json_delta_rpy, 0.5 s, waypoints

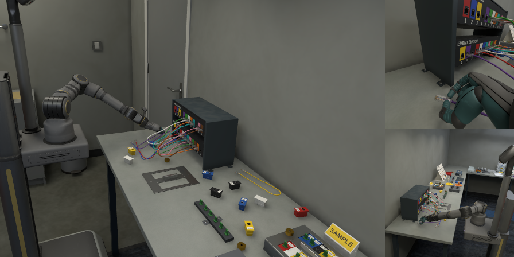R 609 68 26, 63 29 -72, 43 -90 1, 1, tips 15 28 90, 15 48 92, 6 37 53. Base. Camera -11 -1476 706, 44 82 -36, 89 -45 5

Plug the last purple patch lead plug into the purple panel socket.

{"arm": {"position": {"x": -25.1, "y": -95.6, "z": 105.8}, "rotation": {"roll": 3.1, "pitch": -11.9, "yaw": -24.6}, "grip": 0.00, "thumb": {"thumb_x": 1.4, "thumb_y": 10.1, "thumb_z": -5.0}, "index": {"index_x": 2.6, "index_y": -10.0, "index_z": -5.9}, "middle": {"middle_x": 0.0, "middle_y": 0.8, "middle_z": -0.9}}, "base": {"forward": 0.1, "left": -0.1, "turn_left": 0.0}}
